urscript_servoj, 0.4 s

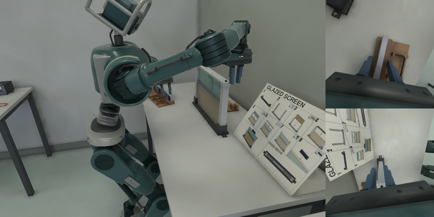R joints 117 32 -103 85 -67 94 133, 497 -154 311, 0 0 -100, -99 -14 0, 22. L joints 83 99 -107 111 -78 59 -73, 307 423 54, 8 -33 -94, -97 -23 0, 42. Torso joints 347. Base. Camera 49 -962 608, 14 89 -43, 98 -18 -5
servoj([2.0466, 0.5547, -1.8047, 1.4867, -1.1752, 1.6339, 2.3295]) # right
rq_move(205) # right
servoj([1.4443, 1.7323, -1.8710, 1.9448, -1.3543, 1.0333, -1.2673]) # left
rq_move(158) # left
set_torso([0.347])
set_base([0.000, 0.000, 0.0000])

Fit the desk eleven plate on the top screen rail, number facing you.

servoj([1.4377, 1.7268, -1.8769, 1.9412, -1.3562, 1.0208, -1.2687]) # left
rq_move(251) # left
